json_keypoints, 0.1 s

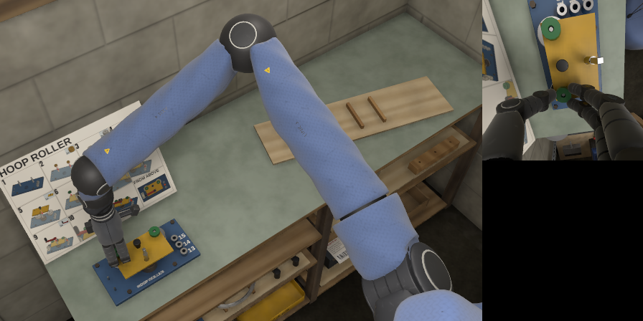R 704 -524 82, 0 0 -100, -35 94 0, 19, tips 0 -22 176, 15 19 178, -15 19 178. Base. Camera 376 228 1407, 0 -62 -79, -100 2 -2
{"arm": {"points": [703.8, -524.8, 201.9, 710.4, -542.6, 81.9, 697.1, -506.4, 82.0], "thumb": [0.0, -22.4, 176.2], "index": [15.2, 18.6, 177.9], "middle": [-15.2, 18.7, 177.6]}, "base": [0.0, 0.0, 0.000]}

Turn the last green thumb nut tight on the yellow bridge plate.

{"arm": {"points": [702.1, -525.5, 201.1, 700.9, -537.1, 81.0, 703.3, -513.2, 81.1], "thumb": [0.0, -12.2, 172.5], "index": [15.2, 10.6, 175.0], "middle": [-15.2, 11.8, 174.6]}, "base": [0.0, 0.1, 0.000]}
